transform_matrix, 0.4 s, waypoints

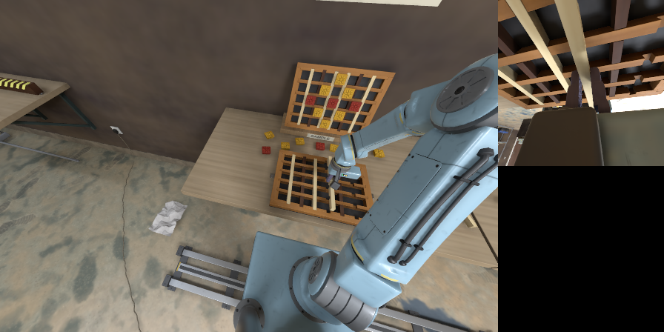R 441 -39 65, -4 0 -100, -1 -100 0, 13. Base. Camera 11 202 656, 57 14 -81, 24 -97 0
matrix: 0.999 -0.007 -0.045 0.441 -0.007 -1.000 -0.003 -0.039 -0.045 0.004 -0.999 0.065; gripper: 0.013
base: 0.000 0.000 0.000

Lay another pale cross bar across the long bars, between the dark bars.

matrix: 0.999 -0.007 -0.045 0.440 -0.007 -1.000 -0.002 -0.037 -0.045 0.002 -0.999 0.058; gripper: 0.000
